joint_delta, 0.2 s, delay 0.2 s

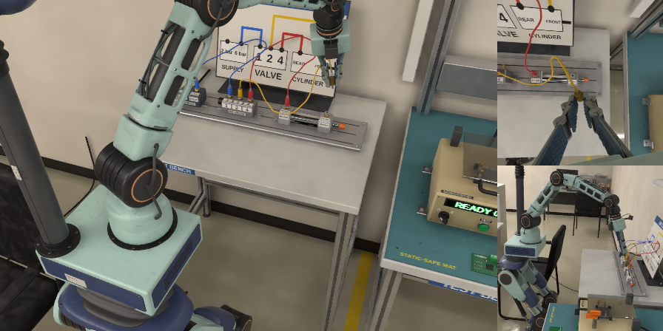R joints 22 32 -4 78 10 52 -50, 632 -244 234, 33 -5 -94, 32 -93 16, 13. Torso joints 322. Camera -519 -489 911, 70 30 -65, 39 -92 -1

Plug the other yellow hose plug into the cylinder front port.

R531525543518651358481487
